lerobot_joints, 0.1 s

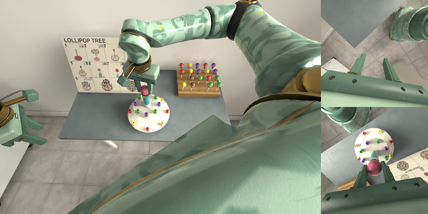R joints 85 42 -89 117 -133 107 91, 400 -159 237, 1 0 -100, 76 65 0, 36. L joints 103 47 -111 111 116 -88 -1, 432 219 233, 0 0 -100, -100 -2 0, 48. Torso joints 398. Base. Head -33 60. Camera 103 -37 638, 42 -28 -86, -55 -83 0
{"right_j1.pos": 85.4, "right_j2.pos": 41.9, "right_j3.pos": -89.5, "right_j4.pos": 117.0, "right_j5.pos": -133.1, "right_j6.pos": 107.1, "right_j7.pos": 90.8, "right_grip.pos": 32, "left_j1.pos": 102.9, "left_j2.pos": 47.2, "left_j3.pos": -111.2, "left_j4.pos": 110.9, "left_j5.pos": 115.9, "left_j6.pos": -87.8, "left_j7.pos": -0.5, "left_grip.pos": 44, "t1.pos": 397.7, "forward.pos": 0.0, "left.pos": 0.0, "turn_left.pos": 0.0, "pan.pos": -33.4, "tilt.pos": 59.6}

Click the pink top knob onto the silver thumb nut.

{"right_j1.pos": 85.3, "right_j2.pos": 41.8, "right_j3.pos": -89.5, "right_j4.pos": 116.9, "right_j5.pos": -133.1, "right_j6.pos": 107.0, "right_j7.pos": 90.8, "right_grip.pos": 49, "left_j1.pos": 102.8, "left_j2.pos": 47.3, "left_j3.pos": -111.2, "left_j4.pos": 110.9, "left_j5.pos": 115.8, "left_j6.pos": -87.8, "left_j7.pos": -0.6, "left_grip.pos": 44, "t1.pos": 397.7, "forward.pos": 0.0, "left.pos": -0.1, "turn_left.pos": 0.0, "pan.pos": -33.2, "tilt.pos": 59.7}
